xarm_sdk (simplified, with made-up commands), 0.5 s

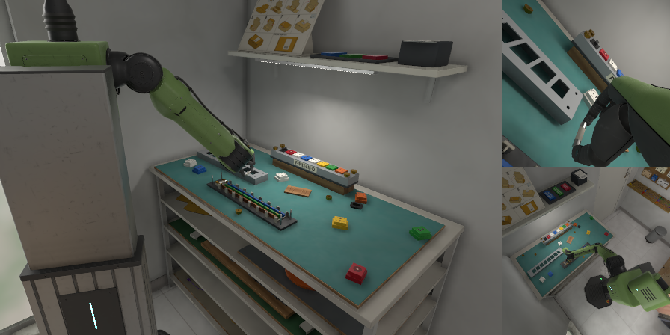R 397 -522 917, -13 -21 -97, 55 -83 10, 19, tips 15 23 124, 15 71 125, 7 45 63, -10 43 56. Base. Camera -838 -249 1483, 89 -21 -40, -22 -97 1
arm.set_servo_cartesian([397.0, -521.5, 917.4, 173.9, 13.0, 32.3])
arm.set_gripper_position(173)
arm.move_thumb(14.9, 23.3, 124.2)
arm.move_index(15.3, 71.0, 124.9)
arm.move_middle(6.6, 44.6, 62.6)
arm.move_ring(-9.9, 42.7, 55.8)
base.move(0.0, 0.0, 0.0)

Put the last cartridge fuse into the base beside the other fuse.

arm.set_servo_cartesian([432.7, -424.6, 913.4, 178.2, -2.3, 29.9])
arm.set_gripper_position(39)
arm.move_thumb(16.0, 31.7, 122.9)
arm.move_index(16.2, 62.9, 123.3)
arm.move_ring(-9.9, 42.7, 55.7)
